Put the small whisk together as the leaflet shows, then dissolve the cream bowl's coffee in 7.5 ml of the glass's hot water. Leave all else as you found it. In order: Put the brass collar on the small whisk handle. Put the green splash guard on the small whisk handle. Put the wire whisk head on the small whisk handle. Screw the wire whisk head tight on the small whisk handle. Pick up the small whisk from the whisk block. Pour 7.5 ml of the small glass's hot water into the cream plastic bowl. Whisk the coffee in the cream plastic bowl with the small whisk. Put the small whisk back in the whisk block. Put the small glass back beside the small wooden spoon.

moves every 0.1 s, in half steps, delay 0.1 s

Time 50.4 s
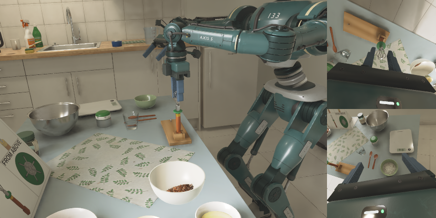C520 R484553569434562456445500583110e549526662 L510571473500600500551500414034e579526444

L500500500499396502500
L500500500499394502500e500502500
L500500500500394500500
L500500500500396500500
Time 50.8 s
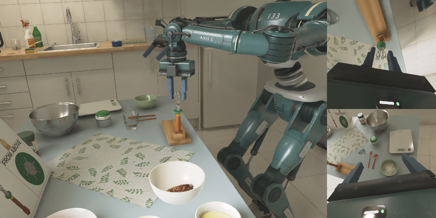C520 R484552569434562456445500583110e549526662 L510571473500600500597500477034e579527444

L500500500500396500500e500500500
L500500500500394500500
L500500500500394500500
L499500502500396500500
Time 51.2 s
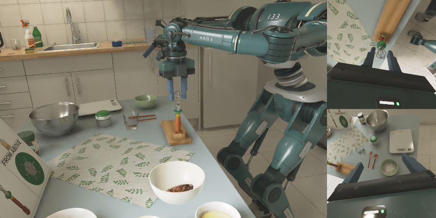C520 R484553569434562456445500583110e549527662 L510571473500600500584500554034e578528445

L500500500499394502500
L500500500499394502500e500500500
L501500498502394501500
L500500500502396501500
